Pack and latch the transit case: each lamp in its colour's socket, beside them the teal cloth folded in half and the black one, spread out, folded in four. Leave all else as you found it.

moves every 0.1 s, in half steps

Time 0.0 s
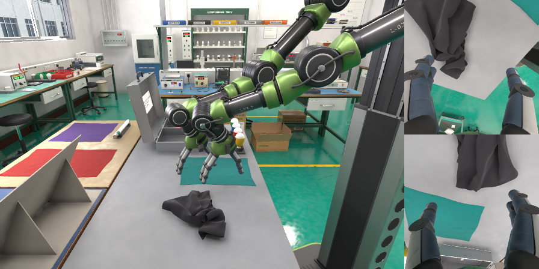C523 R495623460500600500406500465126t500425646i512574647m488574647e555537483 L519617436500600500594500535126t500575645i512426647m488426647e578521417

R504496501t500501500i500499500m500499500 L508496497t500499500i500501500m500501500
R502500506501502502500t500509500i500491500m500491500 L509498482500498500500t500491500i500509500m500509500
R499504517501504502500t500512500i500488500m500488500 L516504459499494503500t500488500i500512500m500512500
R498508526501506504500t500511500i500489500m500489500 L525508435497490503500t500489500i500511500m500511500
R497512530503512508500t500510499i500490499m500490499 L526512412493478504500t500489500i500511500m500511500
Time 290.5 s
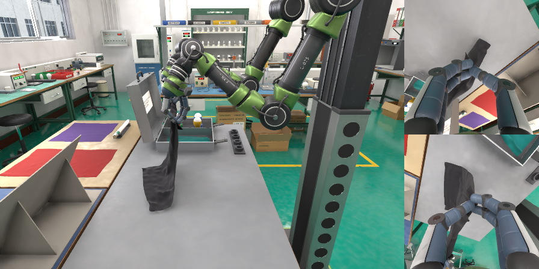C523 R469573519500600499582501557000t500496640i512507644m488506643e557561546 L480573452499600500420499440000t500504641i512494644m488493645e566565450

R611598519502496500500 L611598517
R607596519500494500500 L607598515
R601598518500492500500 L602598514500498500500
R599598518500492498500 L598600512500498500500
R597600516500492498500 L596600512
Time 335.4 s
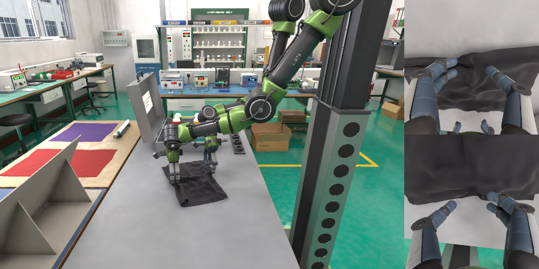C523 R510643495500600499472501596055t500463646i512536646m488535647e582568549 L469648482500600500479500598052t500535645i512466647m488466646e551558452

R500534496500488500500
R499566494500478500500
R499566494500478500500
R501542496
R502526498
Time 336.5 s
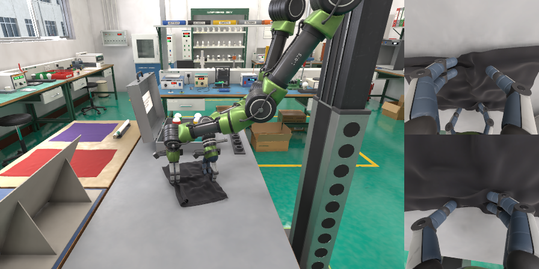C523 R510654494500600499462500592055t500463646i512535646m488536647e576567546 L469648482500600500479500598052t500535645i512466647m488466646e551558452

hold
R500504500500504500500
R496502499500508500500m500501500
R490502497500512500500
R487500496500516500500
R485500496500516500500i500502500
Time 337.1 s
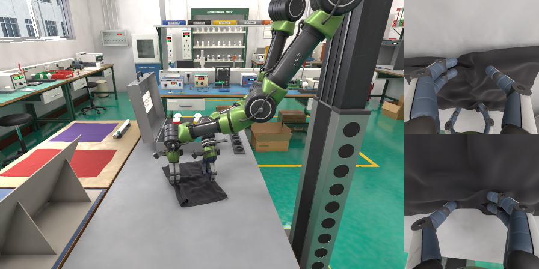C523 R509654494500600500468500595056t500463646i512535647m488536646e575567546 L469648482500600500479500598052t500535645i512466647m488466646e551558452

R483502494500518500500
R488492497500514500500m500499500
R494476501
R509460507500502502500t500503500i500498500m500498500
R530450514500496502500t500509498i500493499m500494499
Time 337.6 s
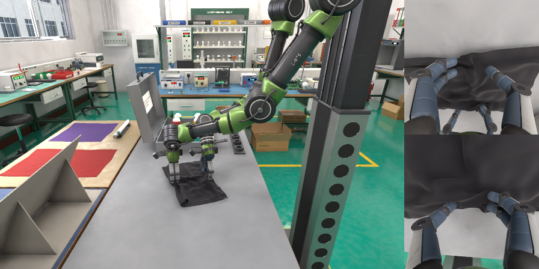C523 R507651494500600500474500597055t500464646i512536647m488535646e576567546 L469648482500600500479500598052t500535645i512466647m488466646e551558452

R536456518500494500500t500515497i500488498m500490498
R528470515t500499500i500499500m500499500
hold
hold
hold
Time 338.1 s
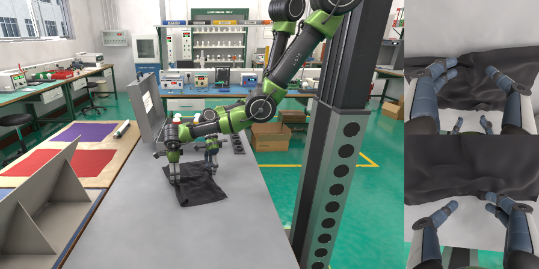C523 R511646496500600500472500596050t500466645i512533646m488533646e582568549 L469648483500600500479500598052t500535645i512466647m488466646e551558452

R502500500
R502504502i500501500m500502500 L504500500500496500500t500502500i500498500m500498500
R497526508500508500500 L512514503500478500500
R492546515500514500500m500501500 L521526504500460500500
R492544515500514500500 L521526504500462500500
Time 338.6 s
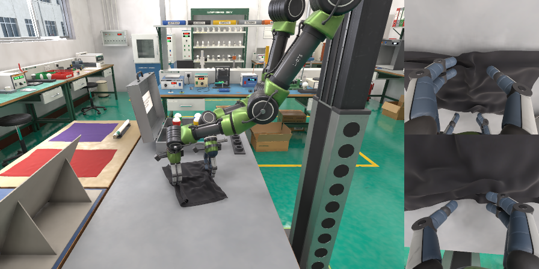C523 R510651497500600500476500597052t500465645i512534646m488534646e581568549 L471651483500600500467500594055t500537645i512464647m488464646e554559452

R495530509 L514518502
R499520504 L506518501
R500522502 L504524501
L502522500
R502510500 L504514500
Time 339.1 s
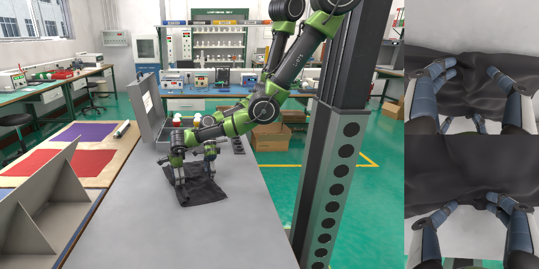C523 R510655498500600500478500598052t500465645i512534646m488534646e580568548 L472655483500600500460500592056t500537645i512464647m488464646e554560452

hold
Rt500499501 Lm500500501
hold
Ri500500501
Rt500503500i500498500m500498500 Lt500497500i500502500m500502501
R502506500t500509498i500493499m500493499 L502504500t500490498i500507499m500507499
Rt500517496i500487498m500487498 Lt500481496i500514498m500514498
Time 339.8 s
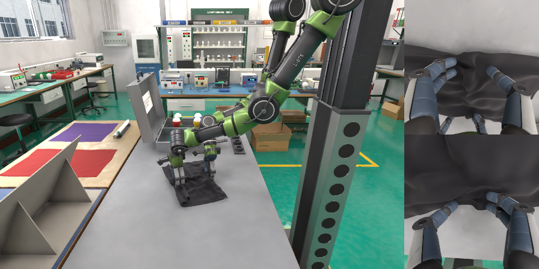C523 R510655498500600499479501598050t500467645i512534646m488533646e579568548 L472655483500600500460500592052t500535645i512465646m488465646e554559453

Rt500526492i500479496m500480496 Lt500472491i500523495m500523495
R502504502500498500500t500526491i500477495m500479495 Lt500475491i500523494m500525494
Rt500516494 L502500502500502502500t500485495i500517496m500518496
Rt500505500i500491499m500493499 Lt500497502i500507500m500507500
Rt500496505i500499502m500499502 L504496500500502500500t500504505i500500502m500500503
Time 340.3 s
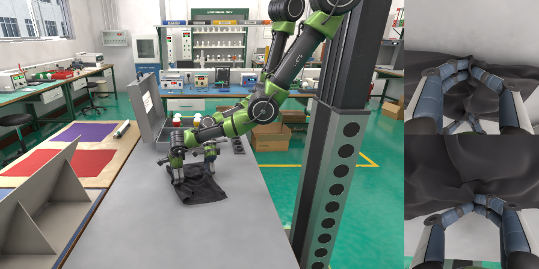C523 R510656498500600500478500598000t500495637i512511641m488511641e579568548 L472655483500600500461500592002t500508638i512489642m488489641e554560453

Rt500494505i500502503m500502503 Lt500505504i500498502m500497503
R502498500500498500500t500490505i500506503m500506503 Lt500509504i500494502m500493503
Rt500488504i500509503m500508503 L502498500500502500500t500511504i500492503m500492503
Rt500489504i500510503m500508503 L500500500t500510504i500491503m500491503
Rt500495502i500507503m500506502 Lt500505503i500496502m500495503
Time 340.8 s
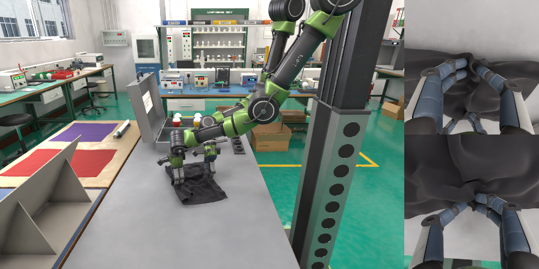C523 R510655498500600500477500597017t500482644i512515644m488516645e579568548 L472655483500600500462500592019t500518644i512482646m488483645e554559453

Ri500506503m500505502 Lm500496502
R500502502500498500500t500502500i500501501m500500501 Lt500498500i500502500m500500501
Rt500510497i500495499m500493498 L502504500500502500500t500490496i500509498m500507498
Rt500519492i500487496m500485495 Lt500481492i500515495m500514495
Rt500525487i500481492m500479491 Lt500476488i500519492m500519492
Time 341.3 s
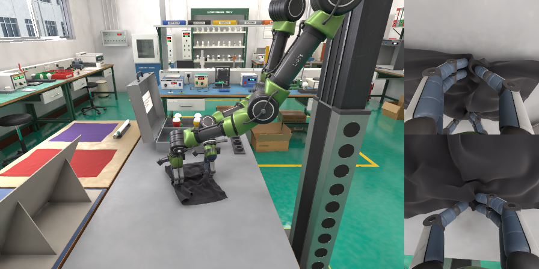C523 R510655498500600500476500597006t500489642i512513644m488512644e579568548 L472655483500600500462500593007t500511642i512488645m488487645e554559453

R502502500t500520489i500482493m500482493 L502500500t500480489i500517492m500518492
Rt500515492m500485494 Lt500482491i500516493m500515494
R504500500500498500500i500490496 L504498500500502500500m500515494
Rt500513494i500490496m500485494
Rm500485493 Lt500484491i500514494m500516493
